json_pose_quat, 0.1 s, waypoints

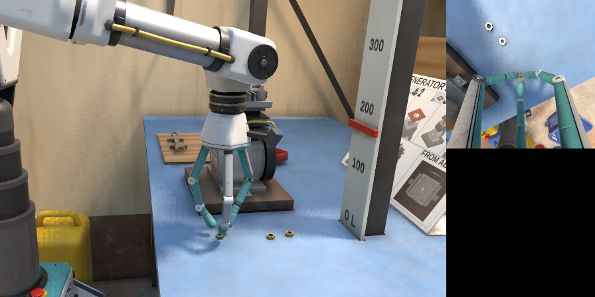R 533 -405 788, 0 0 -100, -86 -52 0, 19, tips 0 -16 199, 14 8 200, -14 8 200. Camera 443 -1052 1121, 13 95 -29, 99 -12 5
{"arm": {"position": [0.533, -0.405, 0.788], "rotation": [0.002, -0.871, 0.492, 0.001], "gripper": 0.019, "thumb": [0.000, -0.016, 0.199], "index": [0.014, 0.008, 0.200], "middle": [-0.014, 0.008, 0.200]}}

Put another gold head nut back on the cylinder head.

{"arm": {"position": [0.532, -0.405, 0.781], "rotation": [-0.002, -0.855, 0.518, -0.001], "thumb": [0.000, -0.015, 0.199], "middle": [-0.013, 0.007, 0.199]}}
